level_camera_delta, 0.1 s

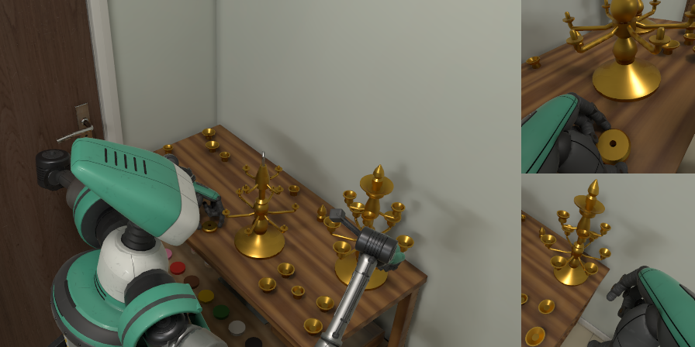R 268 1027 1013, -19 97 17, 65 -1 76, 38, tips 15 11 125, 15 83 125, 6 44 74, -10 40 66, -21 39 60. L -107 1321 1468, 9 87 -49, -99 1 -17, 30, tips 16 -16 124, 15 -77 125, 6 -44 74, -10 -40 66, -22 -39 59. Base. Camera 1336, 2 61 79, 100 -4 0

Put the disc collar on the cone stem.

R501500500500500500499t500500500m500500500r500500500l500499500 L501501500500500500484t499492499i500508499m500500499r500500500l500500500 B500500500
